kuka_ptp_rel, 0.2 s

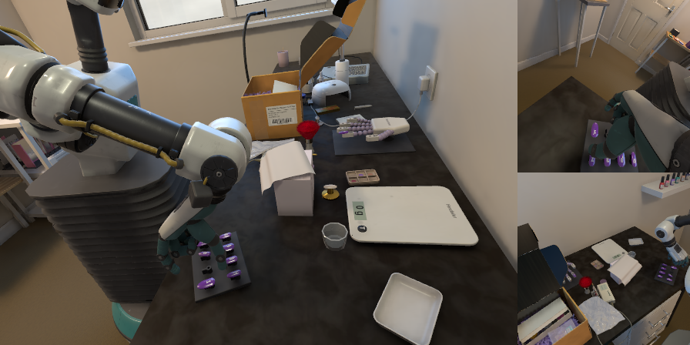R joints -17 132 90 -58 89 7, 401 -448 821, 8 -21 -97, -100 -2 -8, 48, tips 15 3 124, 15 87 122, 7 44 74, -10 40 66, -22 39 59. Torso joints 137. Base. Camera 584 -742 1195, -13 83 -55, 99 5 -16

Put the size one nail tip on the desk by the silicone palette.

PTP_REL {A1 0.49, A2 -3.80, A3 -3.26, A4 5.22, A5 1.19, A6 6.83}
GRIP(33.2)
SET_thumb({thumb_x 1.1, thumb_y 9.7, thumb_z -12.7})
SET_index({index_x 2.1, index_y -11.3, index_z -11.6})
